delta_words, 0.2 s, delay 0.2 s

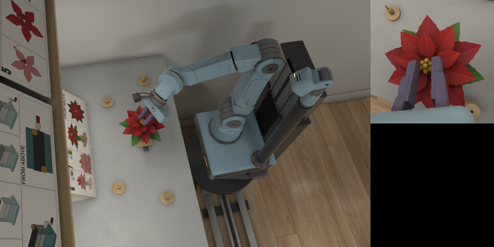R -72 1168 584, -56 71 -42, -59 1 81, 19. Camera 1337, 7 90 43, 100 -8 0

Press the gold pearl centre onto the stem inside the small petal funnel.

R left 1 up 3 tipaway 0 close 19
